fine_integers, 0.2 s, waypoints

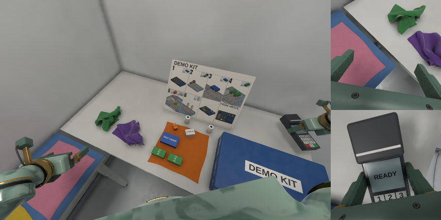R 297 -719 86, 24 -4 -97, -14 -99 1, 66. L 353 298 179, 67 1 -74, -1 -100 -2, 110. Base. Head -12 52. Camera 115 -16 648, 61 -12 -78, -20 -98 0
29671,-71871,8591,30830,-2130,3849,6573,35334,29768,17853,-29214,175,-11206,11000,0,0,0,-2011,9001

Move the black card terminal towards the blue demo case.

29498,-70827,11946,30812,-2264,3842,5974,35344,29817,17829,-29221,173,-11202,11000,6,4,5,-2007,9001
